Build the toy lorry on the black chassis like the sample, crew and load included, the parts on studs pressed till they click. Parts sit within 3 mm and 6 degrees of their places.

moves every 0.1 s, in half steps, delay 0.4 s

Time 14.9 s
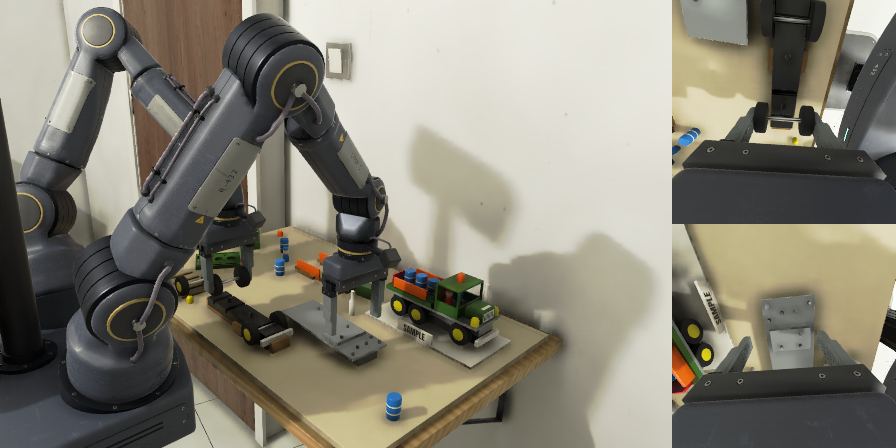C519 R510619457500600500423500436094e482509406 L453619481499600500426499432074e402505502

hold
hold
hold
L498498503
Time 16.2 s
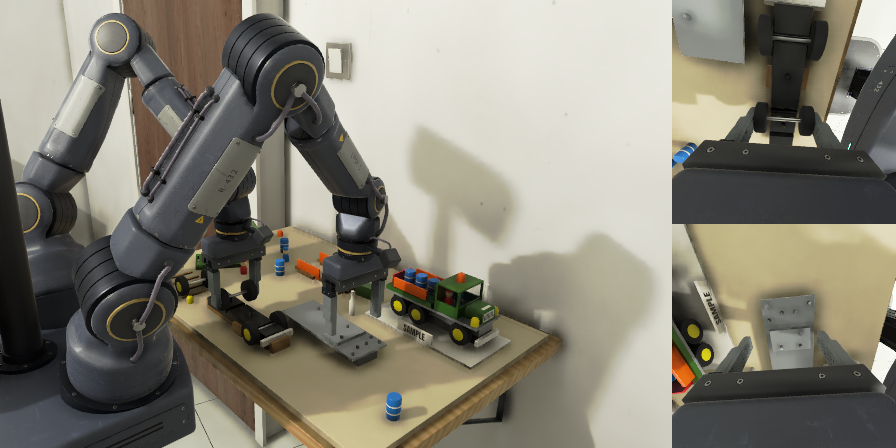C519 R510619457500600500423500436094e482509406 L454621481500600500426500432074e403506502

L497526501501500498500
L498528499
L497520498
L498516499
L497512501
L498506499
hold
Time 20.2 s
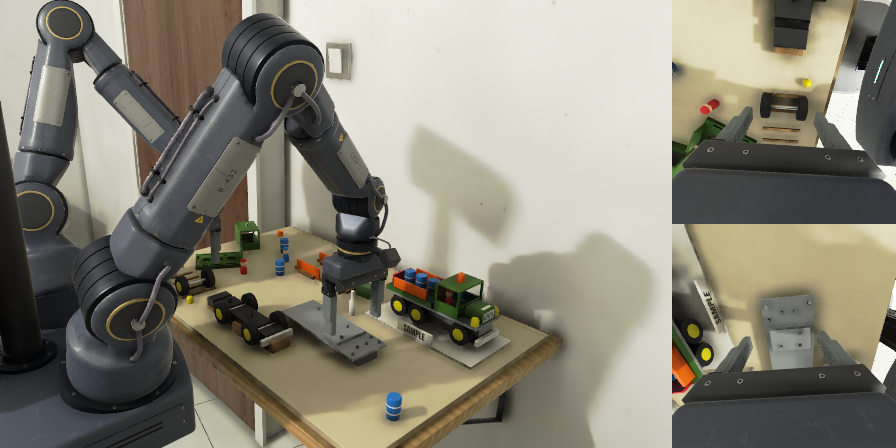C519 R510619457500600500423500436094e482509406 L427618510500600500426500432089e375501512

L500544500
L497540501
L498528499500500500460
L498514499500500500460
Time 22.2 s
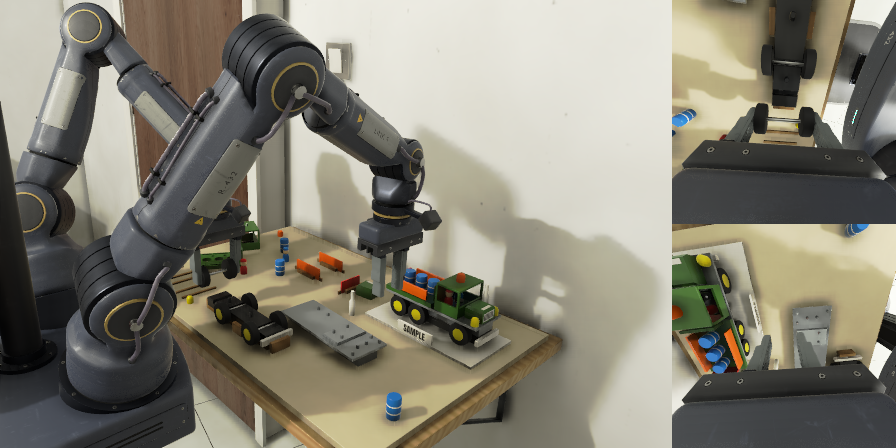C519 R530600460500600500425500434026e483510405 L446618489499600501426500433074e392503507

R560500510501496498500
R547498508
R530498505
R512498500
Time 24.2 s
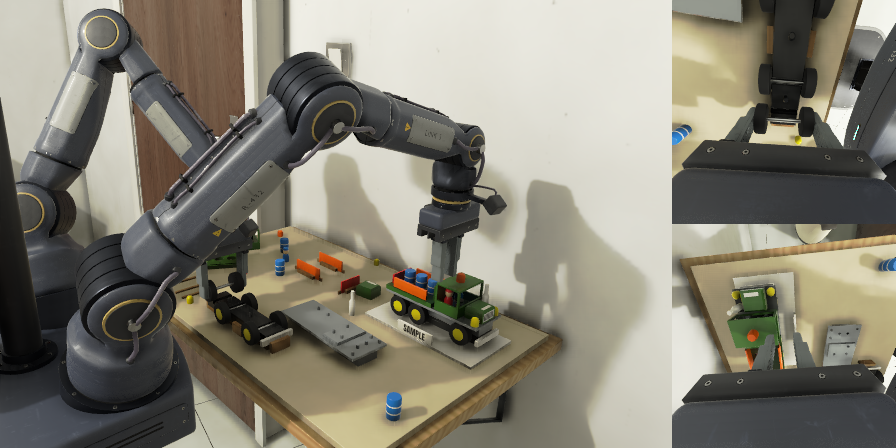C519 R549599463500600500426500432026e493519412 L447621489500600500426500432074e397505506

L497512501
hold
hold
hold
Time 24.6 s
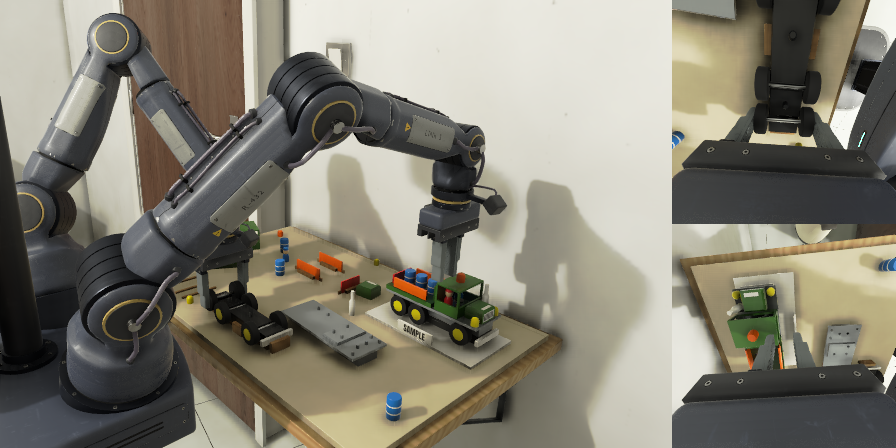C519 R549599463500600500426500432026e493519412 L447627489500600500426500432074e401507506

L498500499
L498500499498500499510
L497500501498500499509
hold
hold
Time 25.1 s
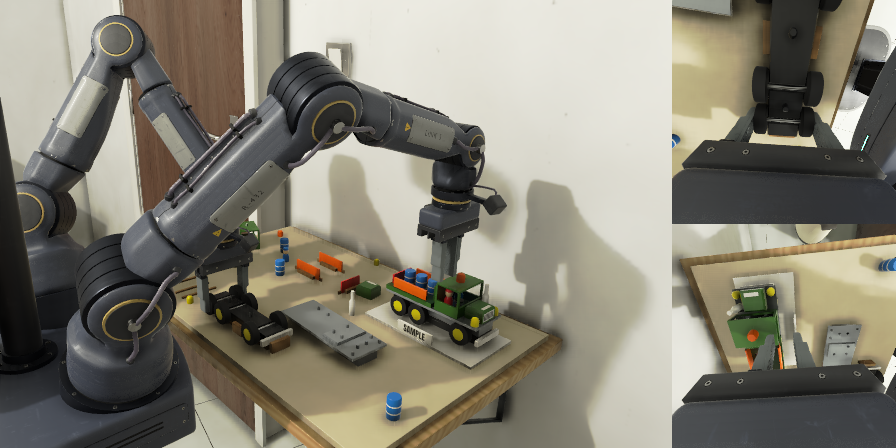C519 R549599463500600500426500432026e493519412 L447628489500600500426500432074e402507506

L498494499
L498476499
L498454499
R497496501 L501428498
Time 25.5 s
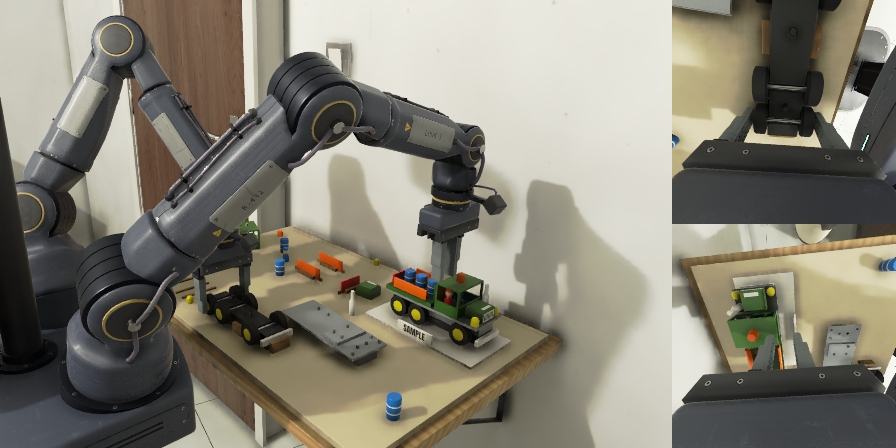C519 R549599463500600500426500432026e493519412 L447628489500600500426500432083e402507506

L509416496502500501511
L537436490505502503500
L568468479507502507500
L599490468511502509500
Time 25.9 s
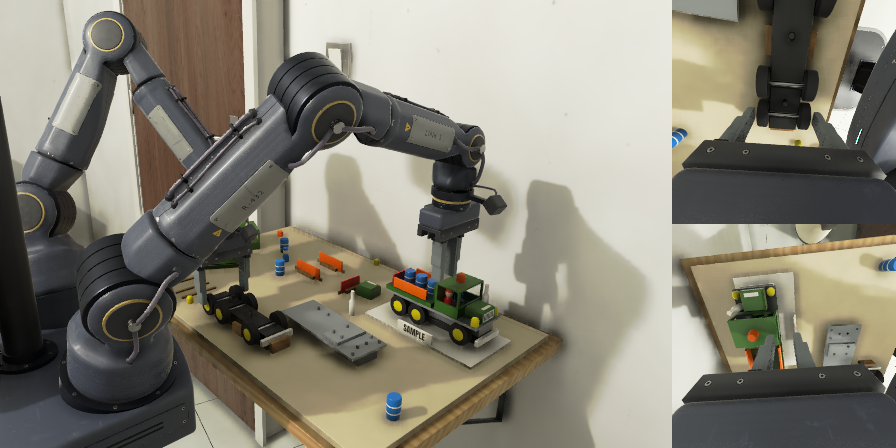C519 R549599463500600500426500432026e493519412 L447619488500600500426500432083e395504507

L615498461512504510500
L623500460512504510500
L619502462511504509500
L609514467512504508500
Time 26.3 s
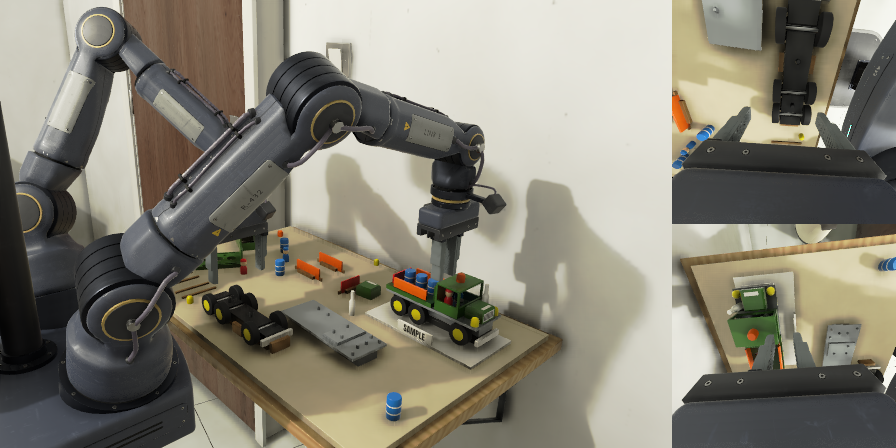C519 R549599464500600500426500432026e493519412 L463610484495600506425500434094e402506503

L591528472510502506500
L558538483
L526540493503500499500
L506526499
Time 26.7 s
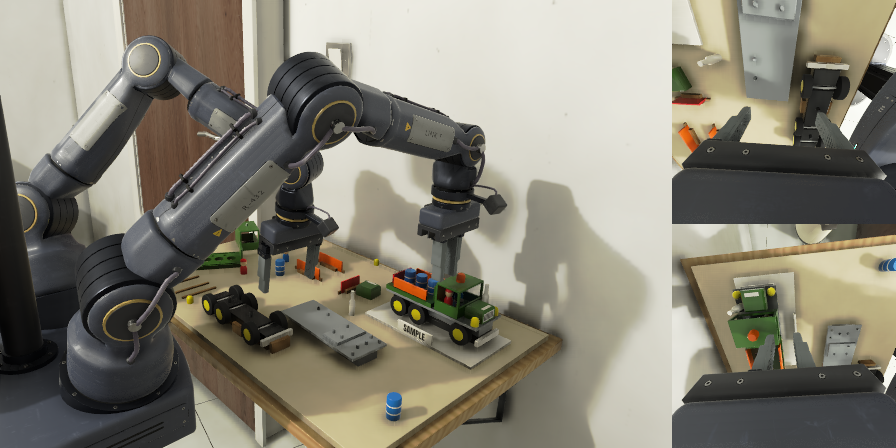C519 R549599463500600500426500432026e493519412 L484611477488598513424499435094e424519492

hold
hold
hold
hold
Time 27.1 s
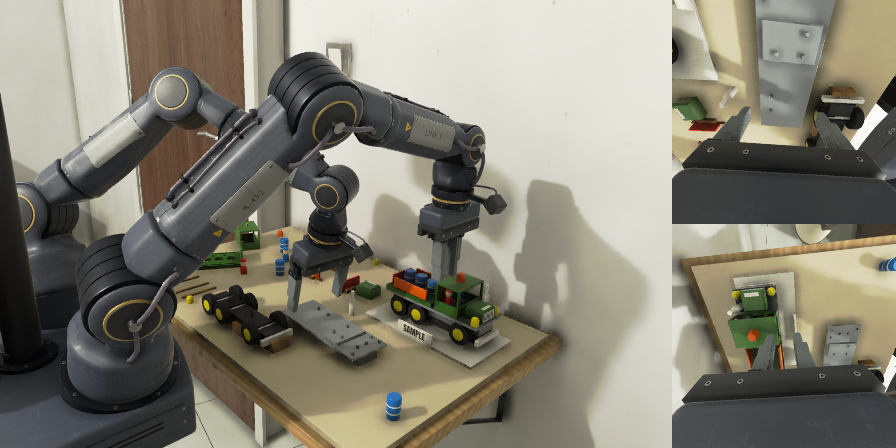C519 R549598463500600500426500432026e493519412 L493619474486598516423500436094e433528487

hold
L497498501
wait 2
L503478492495500497500
L511462483491500492500
L521470471485500486500
L529496462480500483500
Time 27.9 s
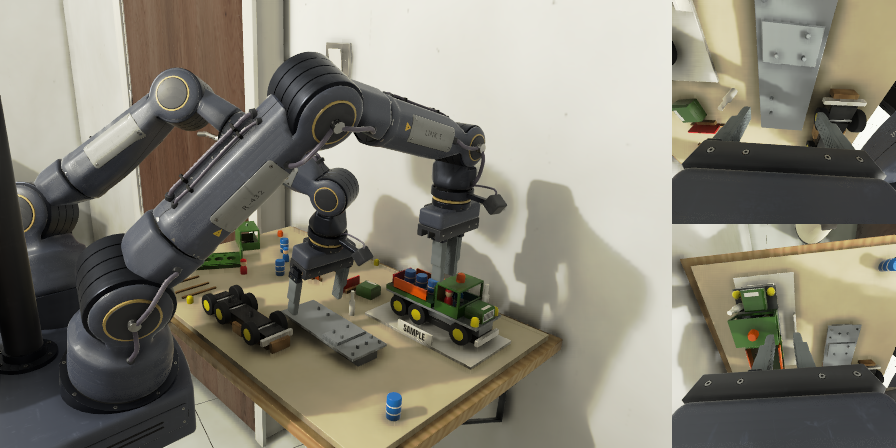C519 R549598463500600500426500432026e493519412 L493619474487598516423500436094e433528487

L527522465481500485500
L518534476486500489500
L508526488
L500510496
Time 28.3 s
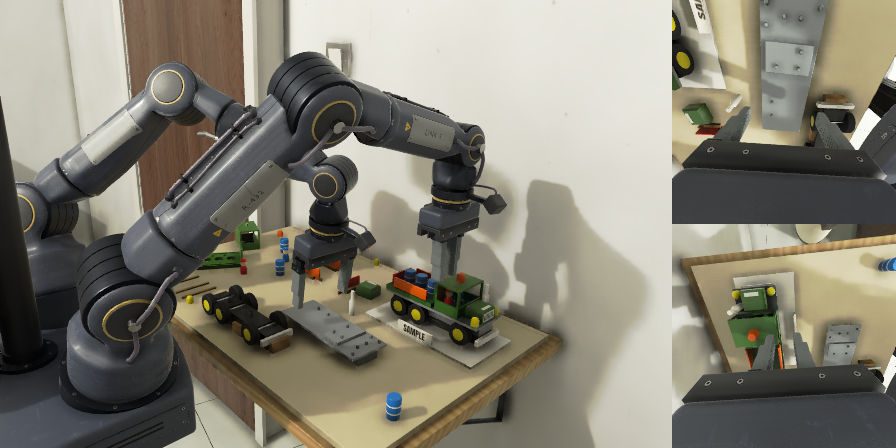C519 R549598463500600500426500432026e493519412 L498615468497600505423500436094e431526489

L498500499
hold
L497500501
L498516499
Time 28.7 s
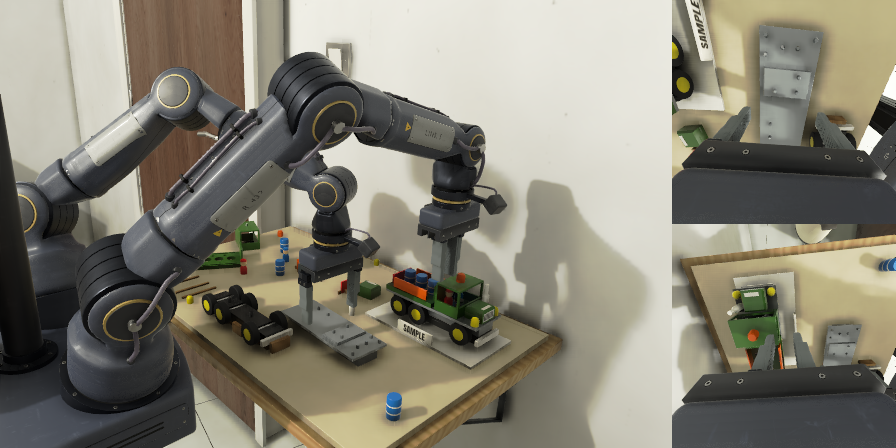C519 R549598463500600500426500432026e493519412 L500619466500600500423500436094e432528490

L499530497498500499500
L498538499
L497536501500500500460
L497524501500500500460
L498508499500500500460
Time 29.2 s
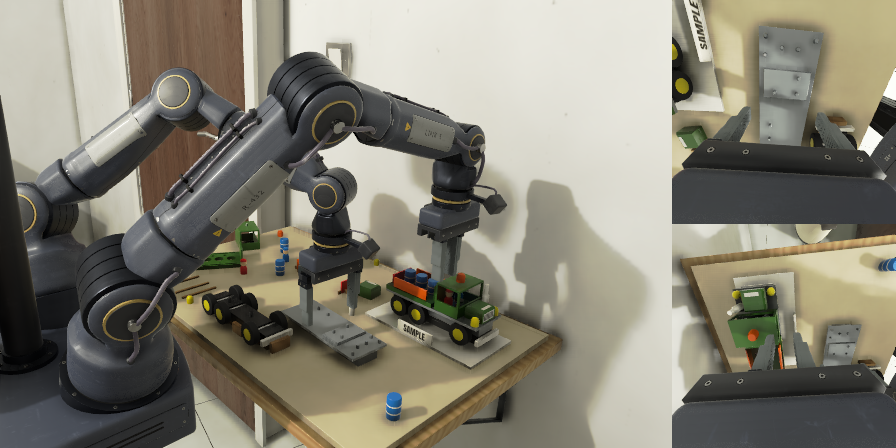C519 R549598463500600500426500432026e493519412 L500622465500600500423500436094e434529490

hold
hold
L497498501500500500460
L497498501500500500490
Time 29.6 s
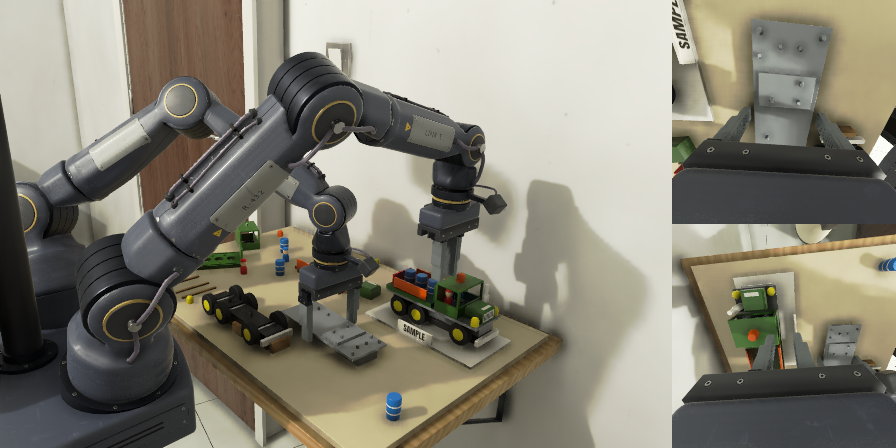C519 R549599463500600500426500432026e493519412 L500628465500600500423500436094e435532490

L497498501501500498490
L497494501501500498490
L496476502
L490454508
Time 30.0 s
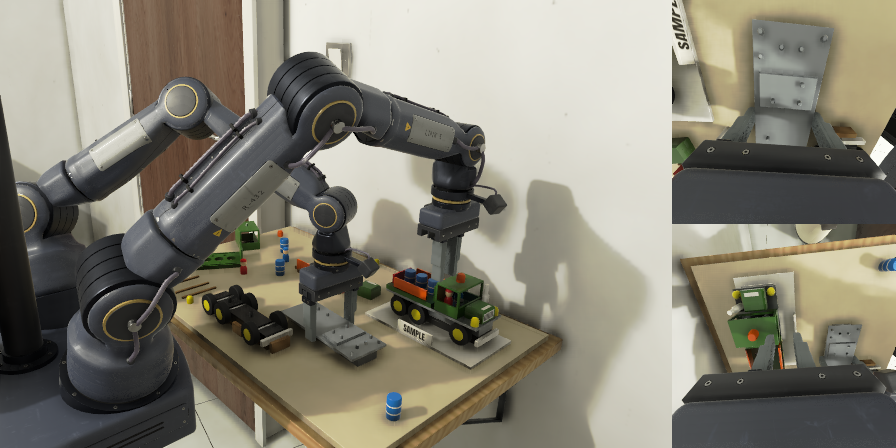C519 R549598463500600500426500432026e493519412 L500628465500600500423500436079e435532490

L469422523
L445404541499498502500
L426414557500496500500
L413452566500496500500
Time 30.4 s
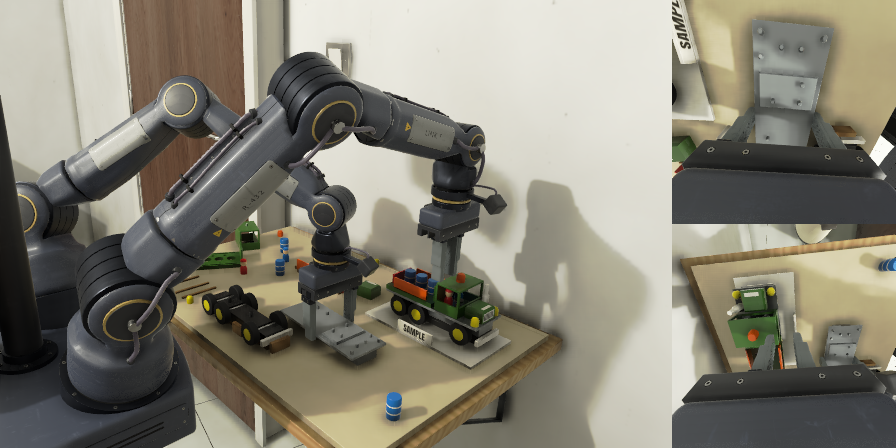C519 R549599463500600500426500432026e493519412 L499623466501600500423501436079e433529490

L409488568499496502500
L414512564499496502500
L432530551
L455536533
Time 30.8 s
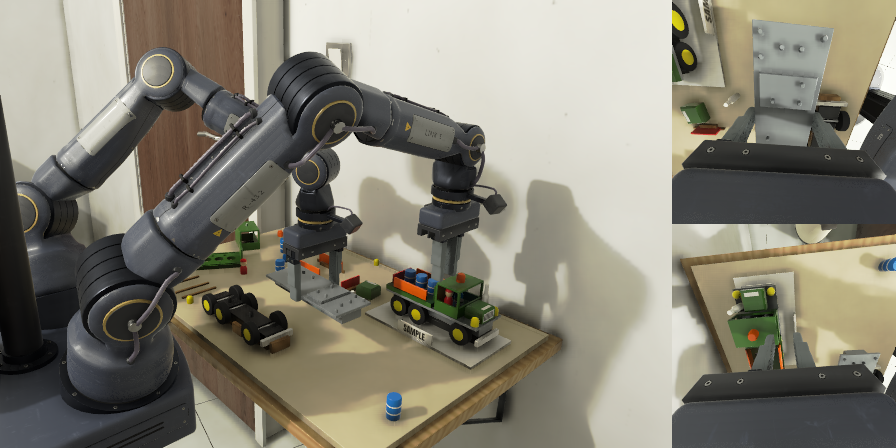C519 R549598463500600500426500432026e493519412 L486608476501600500425501434079e418515499

L479524515
L492508505
L497500501
hold
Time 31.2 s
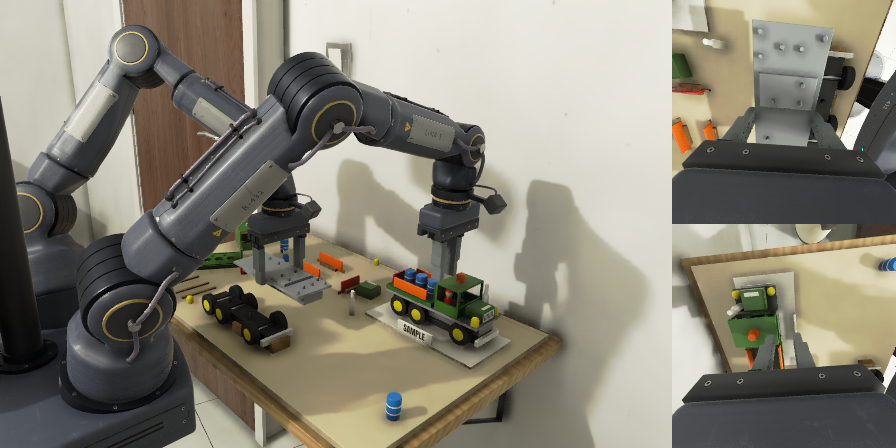C519 R549598463500600500426500432026e493519412 L473612486500600500426500433079e409511505

hold
hold
hold
hold
L488492490
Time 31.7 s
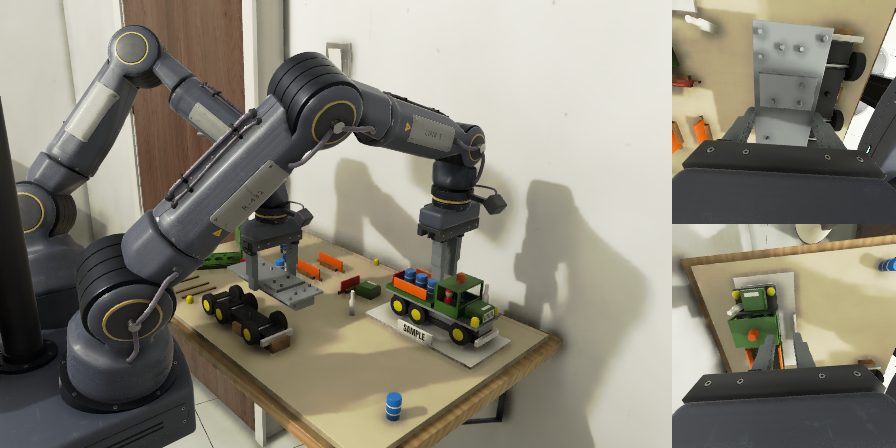C519 R549598463500600500426500432026e493519412 L471615488500600500426500433079e409511506

L476486478500498500500
L454486457
L438496444
L442506449
L463514469500500500500
L483520487
L493520496
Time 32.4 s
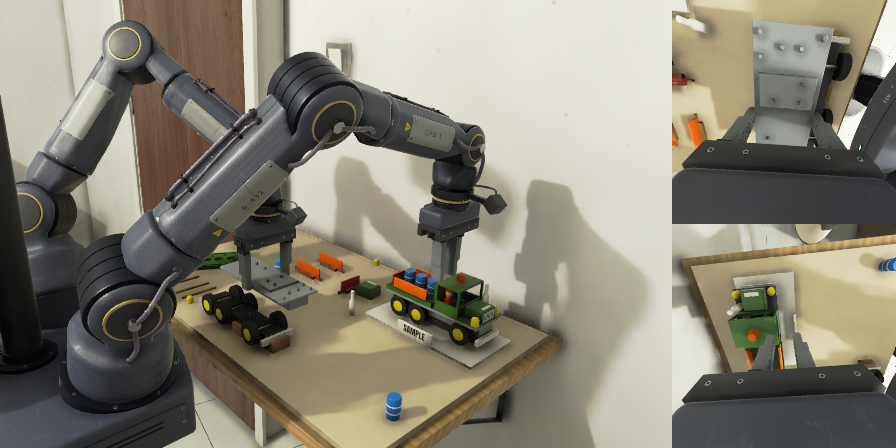C519 R549598463500600500426500432026e493519412 L463613480500600500427500432079e405507502

L497518501
L497516501
L497516501
L498512499
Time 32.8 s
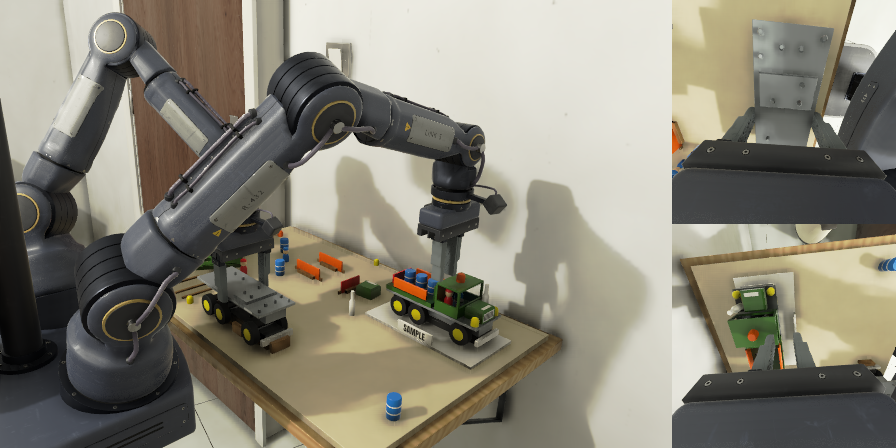C519 R549599463500600500426500432026e493519412 L459616476500600500427500432079e405507500

hold
L497500501
hold
hold
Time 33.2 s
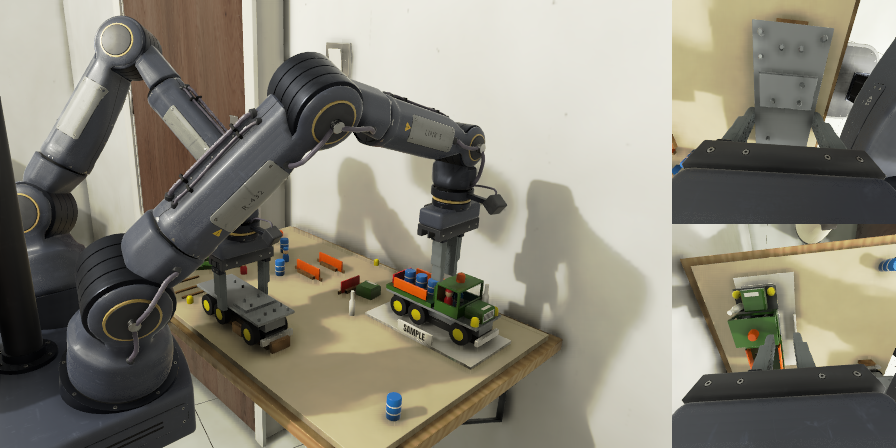C519 R549598463500600500426500432026e493519412 L459620476500600500427500432079e407508500

L497508501
L496516500
L496522500
L496528500
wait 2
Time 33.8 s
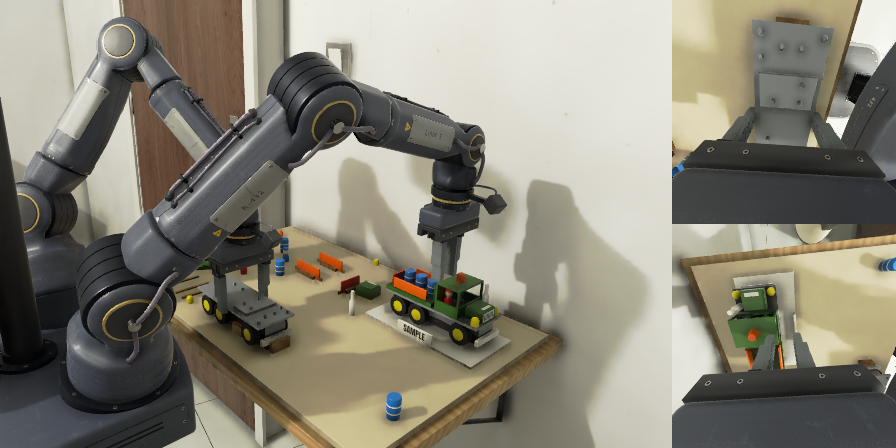C519 R549598463500600500426500432026e493519412 L459621476500600500427500432079e407508500

L496518500
L496508500
L497502501
L497498501500500500510
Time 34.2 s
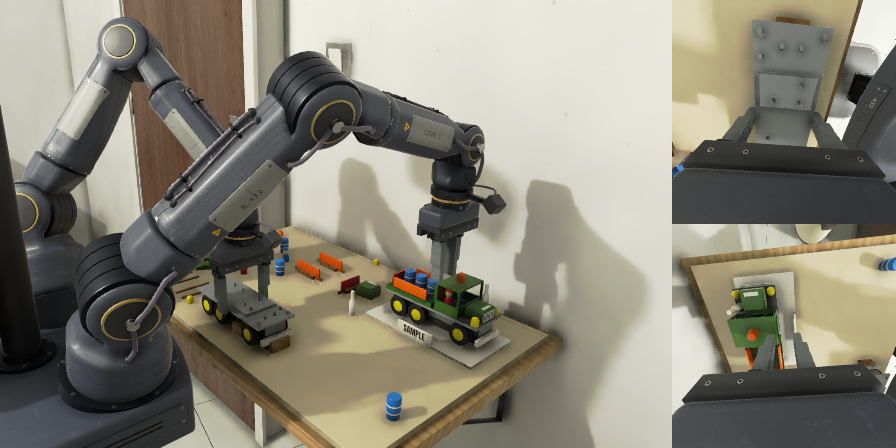C519 R549599463500600500426500432026e493519412 L459621476500600500427500432079e408508500

L498498499500500500509
hold
hold
L497496501
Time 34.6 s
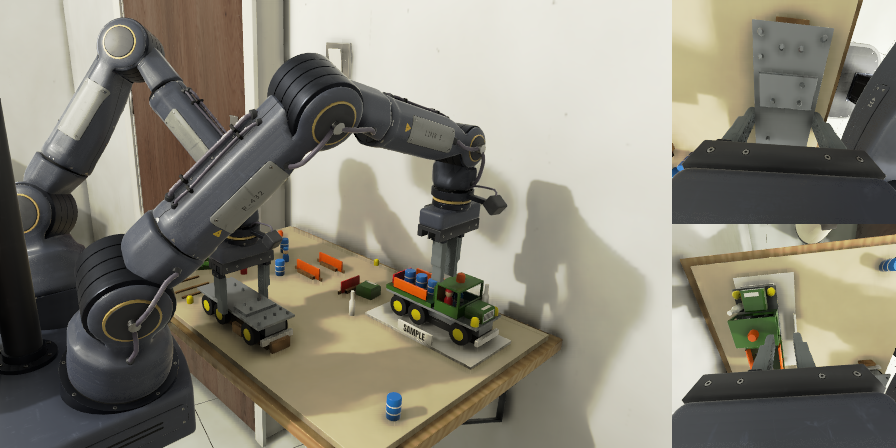C519 R549599463500600500426500432026e493519412 L459621476500600500427500432079e407508500

L497494501
L497488501
L497480501
L497472501
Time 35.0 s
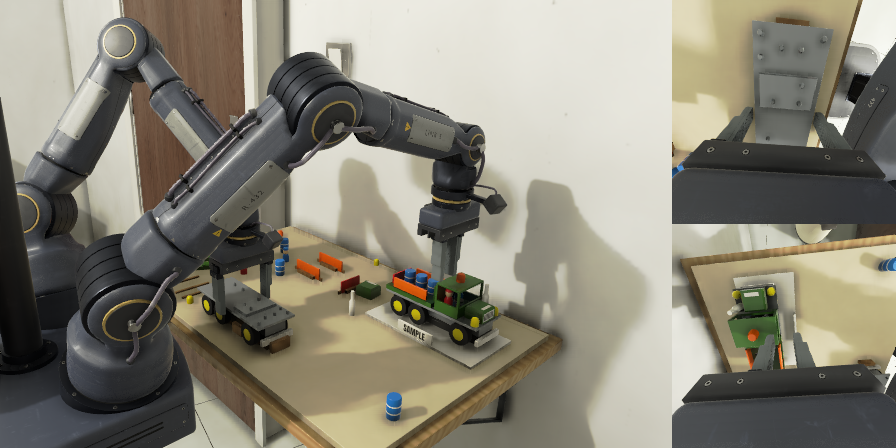C519 R549598463500600500426500432026e493519412 L459621475500600500427500432088e407508500

L489468507
L473468516501500498460
L444470536500500500460
L415474555500500500460
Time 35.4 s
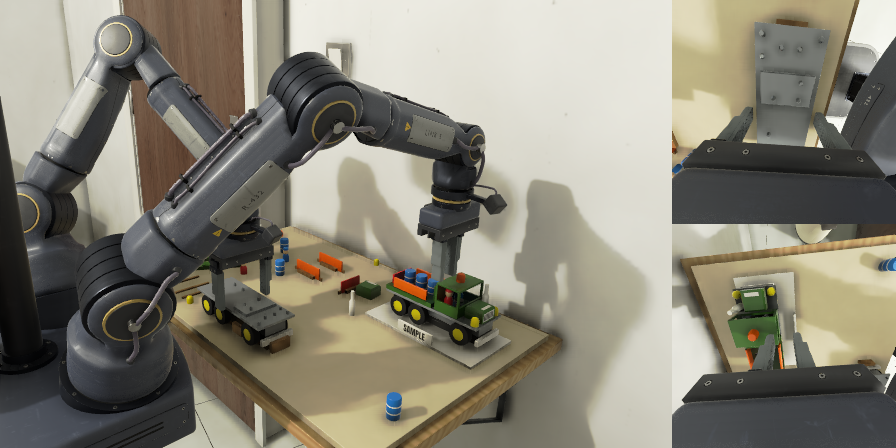C519 R549598463500600500426500432026e493519412 L459617476500600500427500432088e405507501

L395486568
L391502571500500500460
L406534561500500500469
L426562550
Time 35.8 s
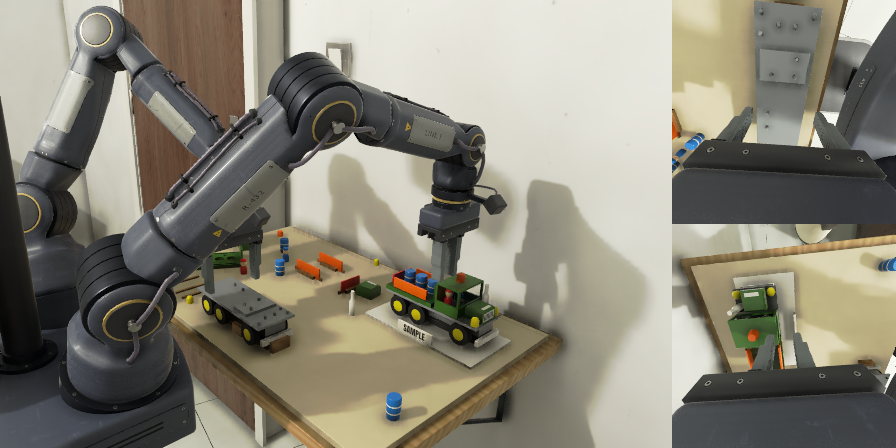C519 R549599463500600500426500432026e493519412 L449611482501600500426500432074e392502504

L457566527
L483550508
L496528500
hold
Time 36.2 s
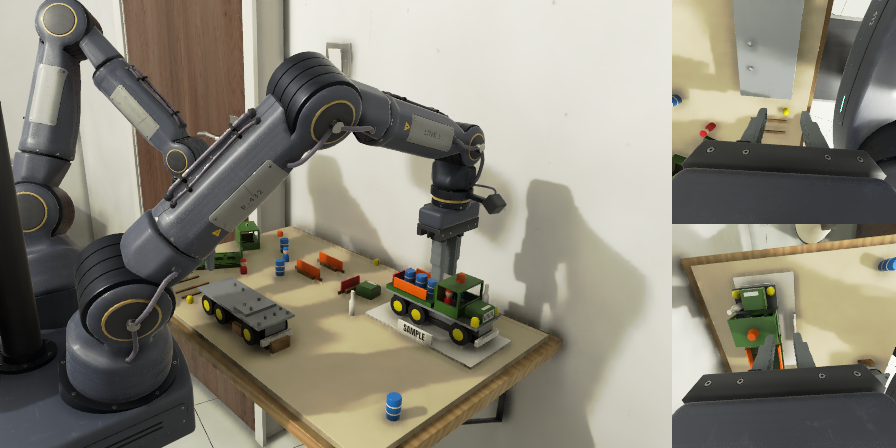C519 R549598463500600500426500432026e493519412 L429617495501600500427501432034e378500509

hold
hold
hold
L500500500
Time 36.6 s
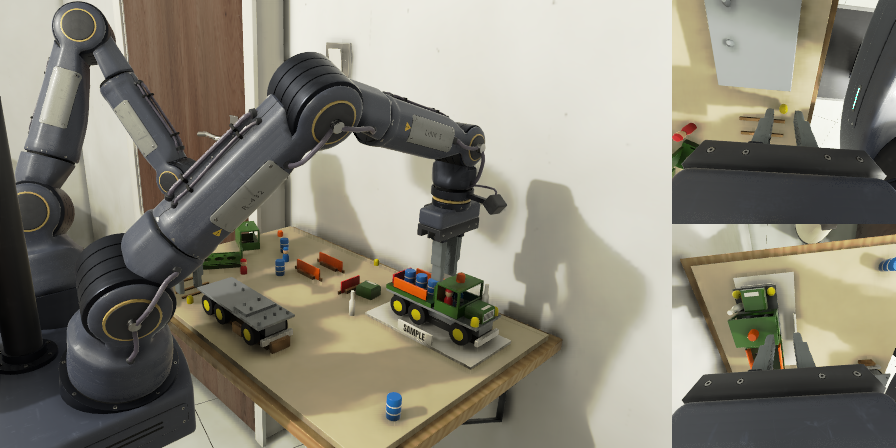C519 R549598463500600500426500432026e493519412 L427624496501600500427500432029e383502510

hold
L500500500
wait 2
L498512499
L497526501
L497532501499500502500
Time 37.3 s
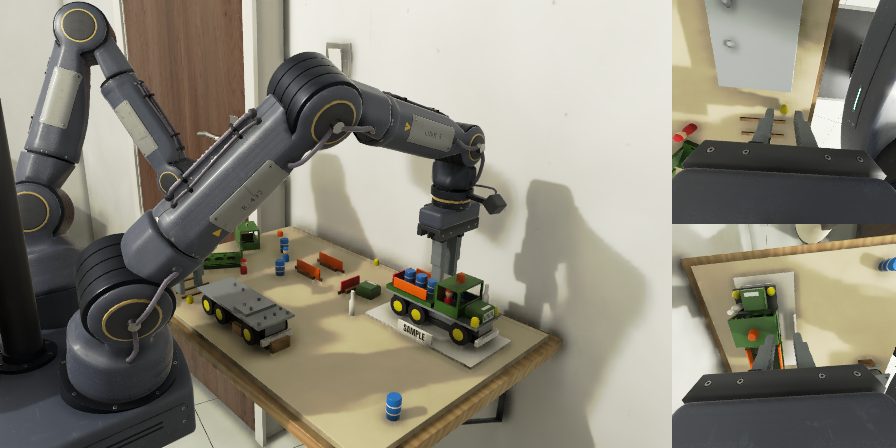C519 R549598463500600500426500432026e493519412 L428624496501600500427501432029e384502510

L497528501499500502472
L498518499500500500500
hold
hold
hold
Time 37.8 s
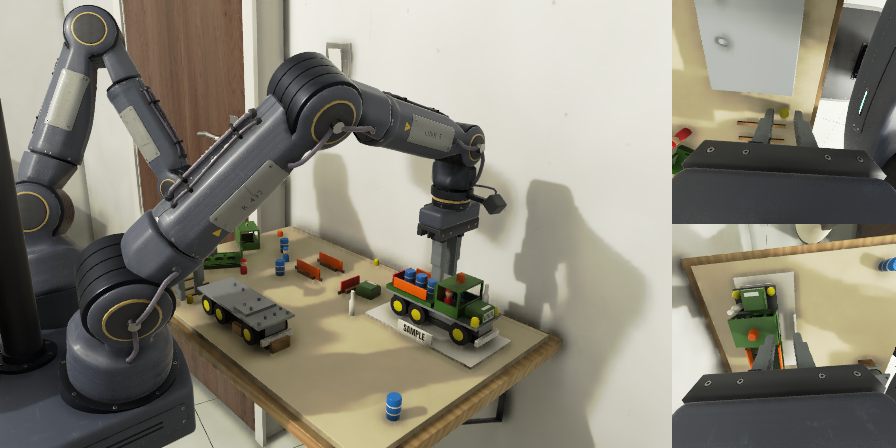C519 R549598464500600500426500432026e493519412 L428630497500600499427499432029e390504511

hold
L497496501
L497478501
L501456498
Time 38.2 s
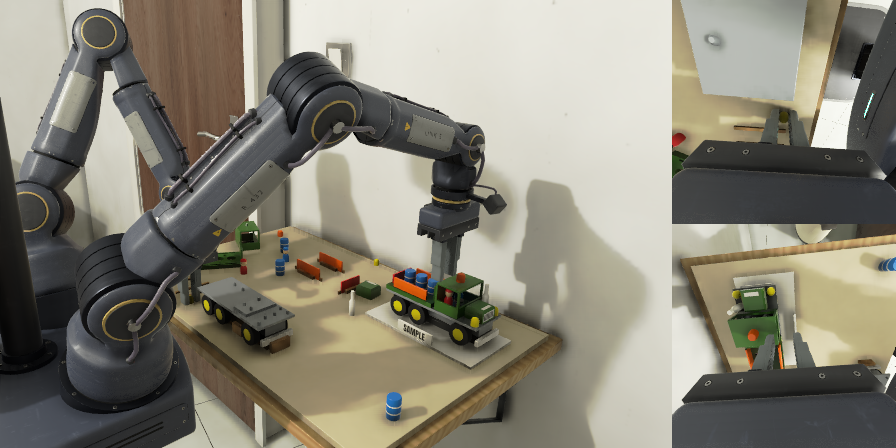C519 R549598463500600500426500432026e493519412 L428631496500600500426500432013e391504510

L513422491500496500500
L529400480500492500500
L558408461500484500500
L586440443500476500500
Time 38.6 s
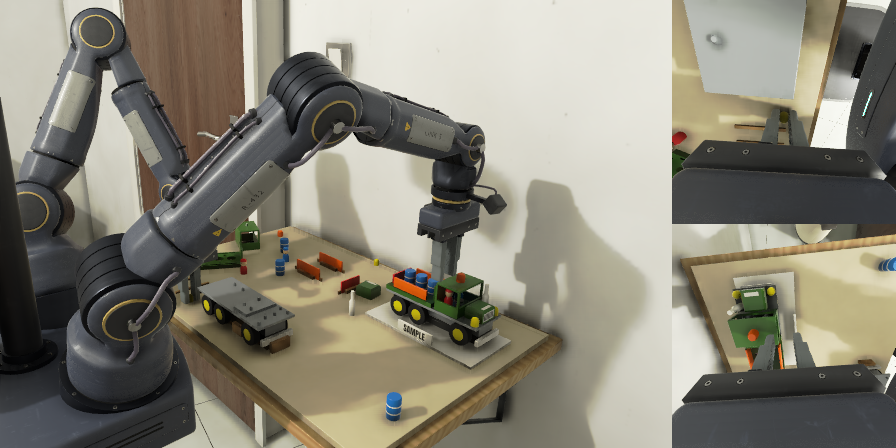C519 R549598464500600500426500432026e493519412 L428626496500600500427500432013e386502510

L605470432500470500500
L613490427500468500500e602518458
L610502428500468500500
L611508426500468500500
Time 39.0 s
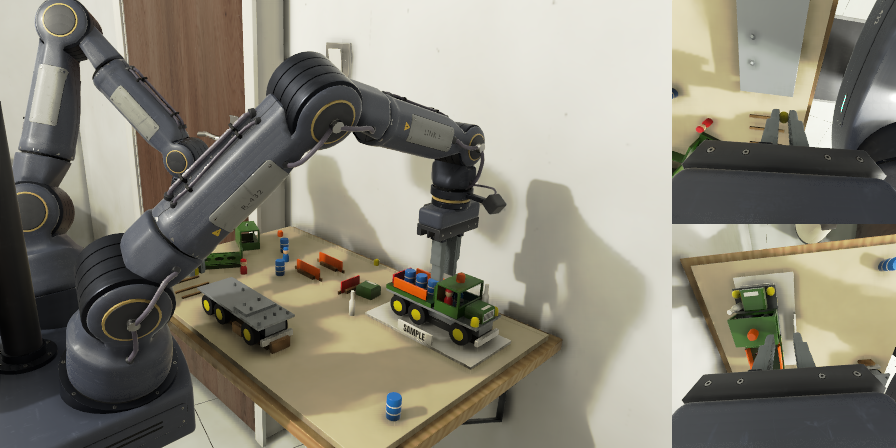C519 R549598463500600500426500432026e493519412 L439609490500600500434500425013e382500506

L609512429499468497500
L603516435499470497500
L579514451499476497500
L553512465501484498500
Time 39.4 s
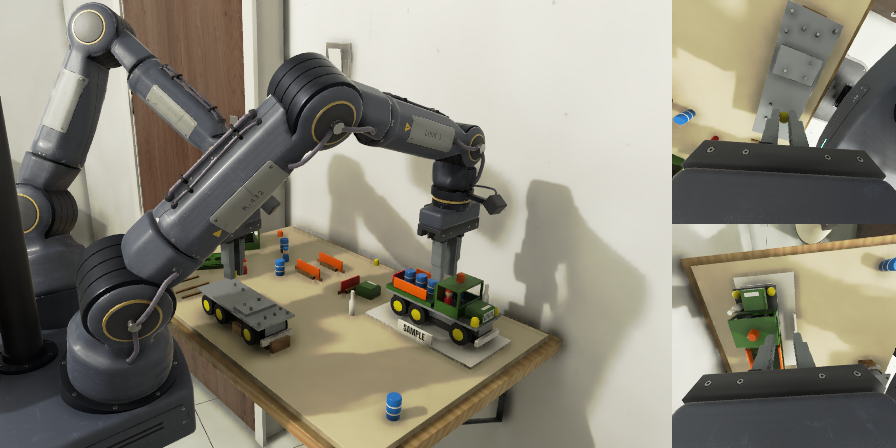C519 R549598463500600500426500432026e493519412 L460608476499600500451500413013e403505497

L523504486
hold
L497498501498500499500
hold
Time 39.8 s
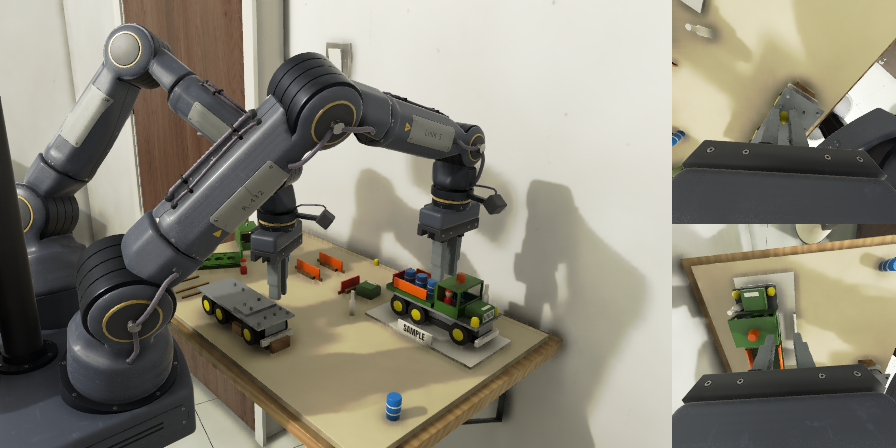C519 R549599463500600500426500432026e493519412 L480612464500600500469500405013e417512488

hold
hold
hold
hold
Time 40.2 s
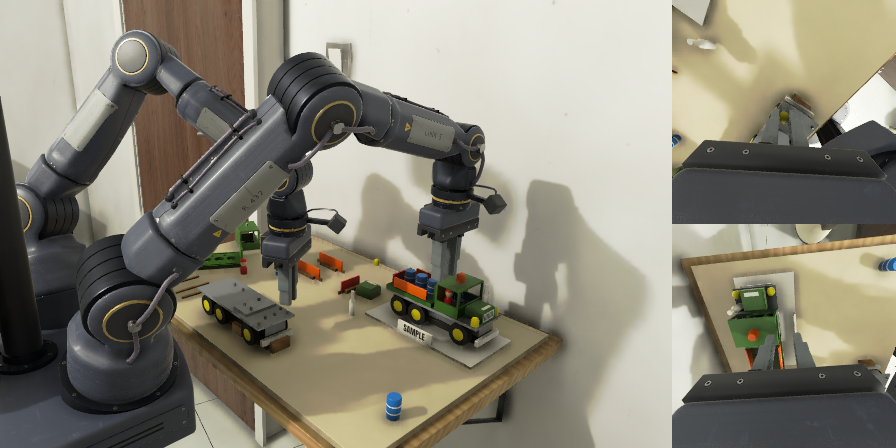C519 R549598463500600500426500432026e493519412 L481612463500600500470500405013e418513488

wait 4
L497510501
L497520501
L497522501
L497518501
L497516501
L497514501501500498500
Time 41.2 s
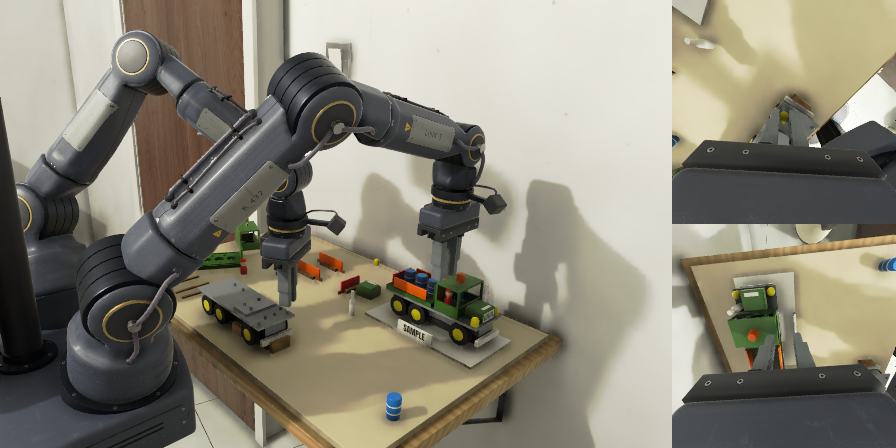C519 R549599463500600500426500432026e493519412 L481615463500600500470500405013e419513488

hold
L496510500
L496510500499500502500
hold
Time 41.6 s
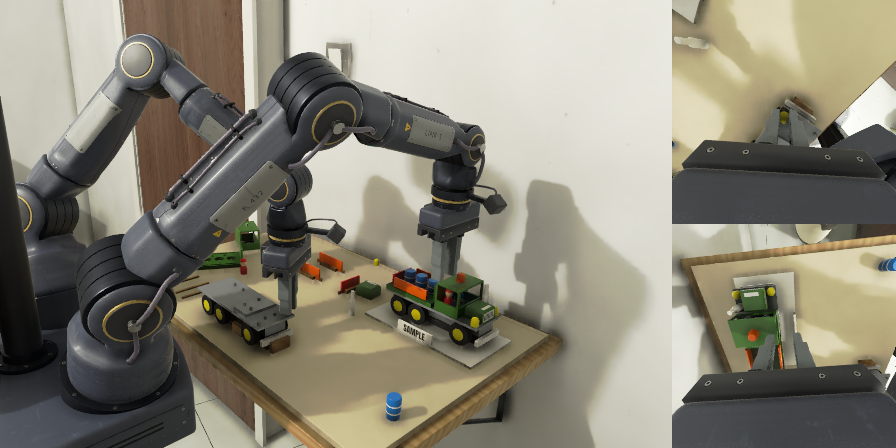C519 R549598463500600500426500432026e493519412 L481617463501600500470501405013e420514487

L494510498
L490516496
L489524495
L489528495
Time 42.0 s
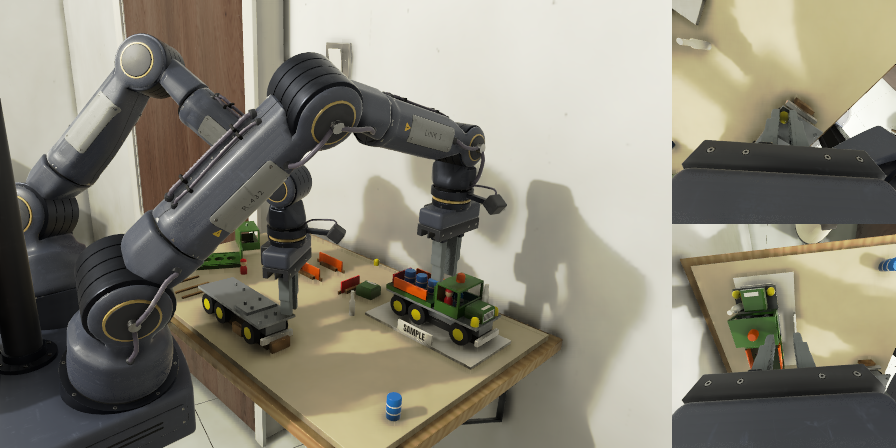C519 R549599463500600500426500432026e493519412 L481617463501600500470501405013e420514487

L487532494
L488528497
hold
hold
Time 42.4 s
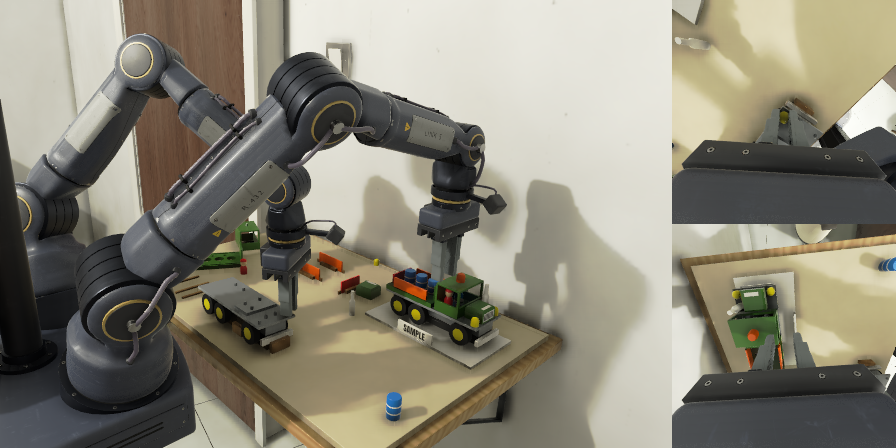C519 R549598463500600500426500432026e493519412 L481618463502600500470501405013e420514487

hold
L491516499
L494506501
L496500502
L497494501
L497492501
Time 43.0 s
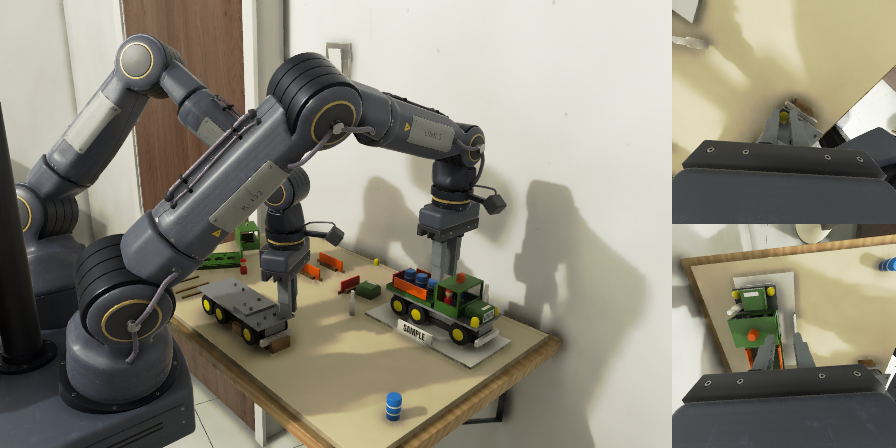C519 R549599463500600500426500432026e493519412 L481618463502600500470501405013e420514487

L497490501
hold
hold
hold
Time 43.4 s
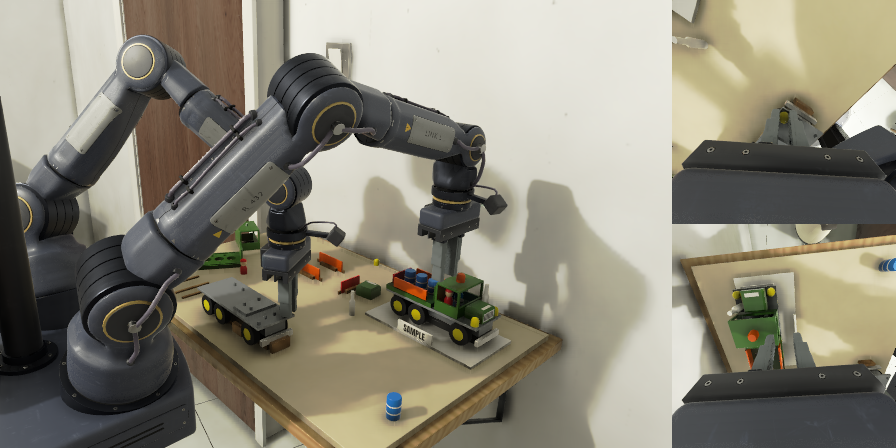C519 R549598463500600500426500432026e493519412 L481617463501600500470500405013e420514487

L497502501
L497506501500500500510
hold
hold
hold
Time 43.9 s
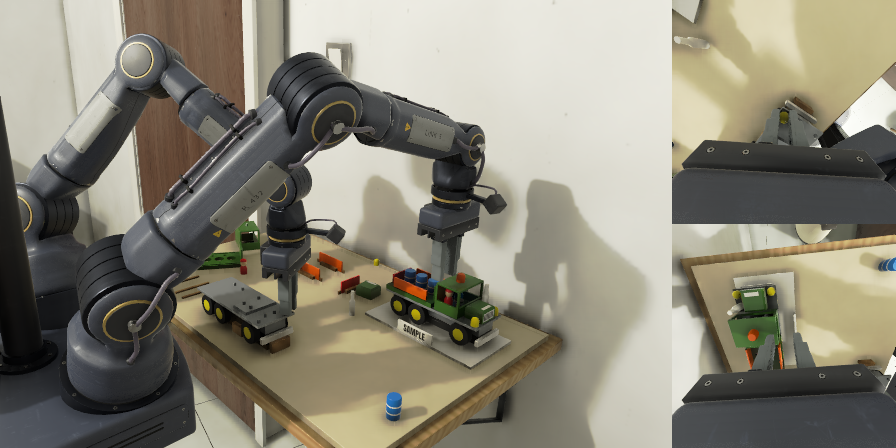C519 R549598463500600500426500432026e493519412 L481617463501600500470500405013e420514487

R496498502 L498496499
R493498519502506501500 L498476499
R488498542503514502500 L495456504
R477498578508526505500 L481448519
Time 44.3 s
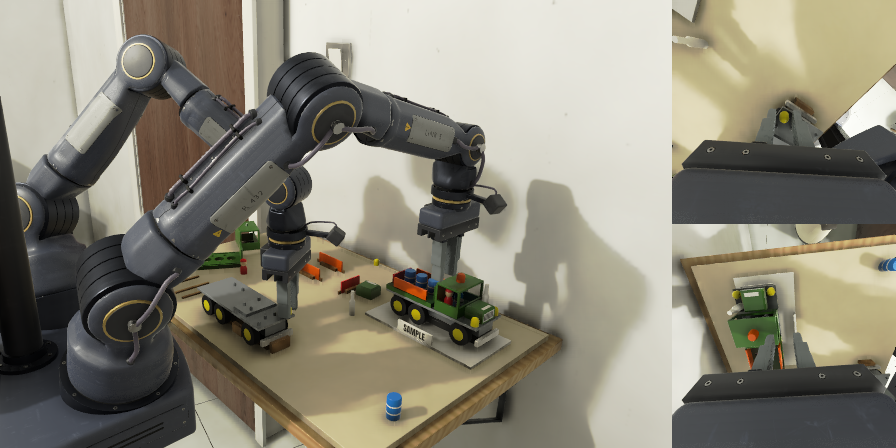C519 R549598463500600500426500432026e493519412 L481618463501600500470500405023e420514487

R467498607512536508500 L464456539500502500508
R464498624515542510500 L442472565500506500500
R464498631516544508500 L424490587500508500500
R465498629517544506500 L414498597500508500500
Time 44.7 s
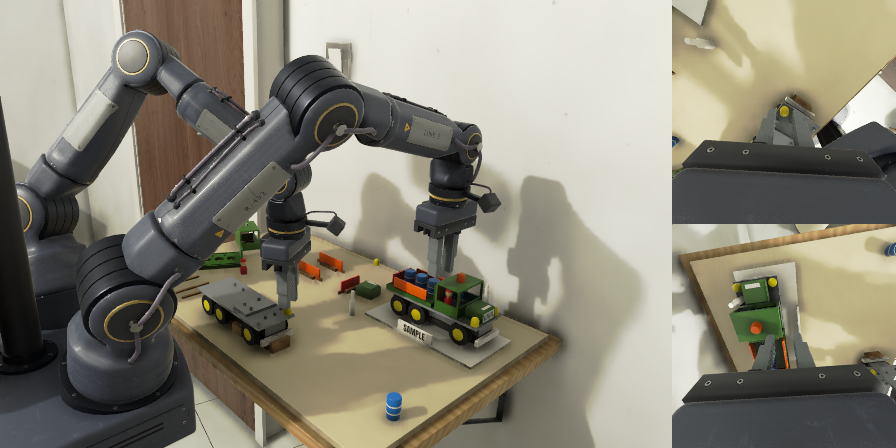C519 R546598475497600505418500443026e494520416 L479609465501600500470500405023e416511489

R466498628516544505500 L412500598502508501500
R469502627517544504500 L411498600502508501500
R467510631519544503500 L410500601500508500500
R468536629519544500500 L411498600499508502500
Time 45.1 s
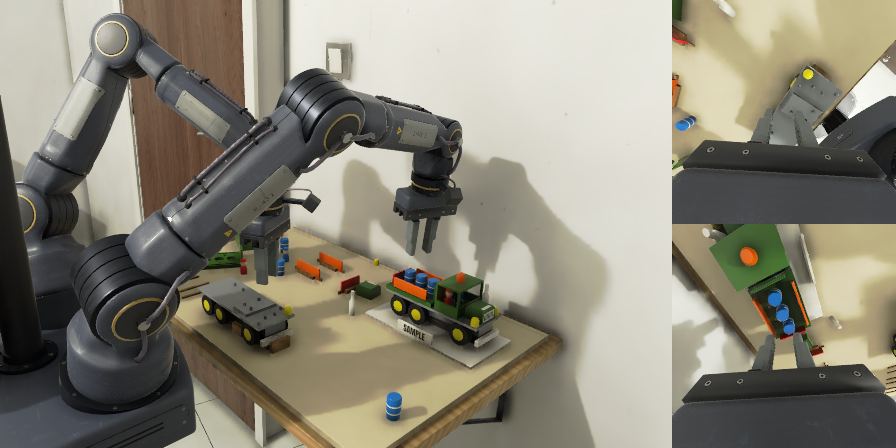C519 R539598501495598517404500471026e494525429 L464607483501600500465500406031e402505499

R470564630519544500500 L411500600501508503500
R473588625518542497500 L413500599502508501500
R475594614517540496500 L414498597502508501500
R478580590514532497500 L411498600502508501500
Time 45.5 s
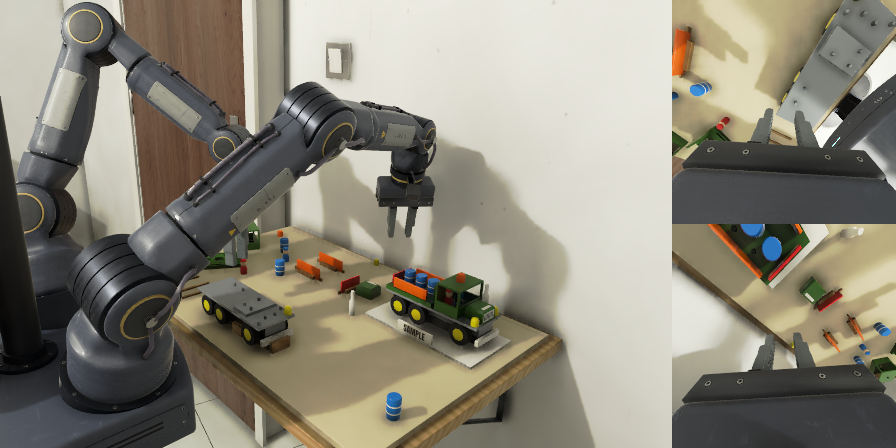C519 R534602525499596528400500498026e492531444 L448607501501600499460500408031e385501508

R489550559509522496500 L413500596500508500500
R497522527507510497500 L414504595500510500500
L416514596502510501500
L416544598502508501500
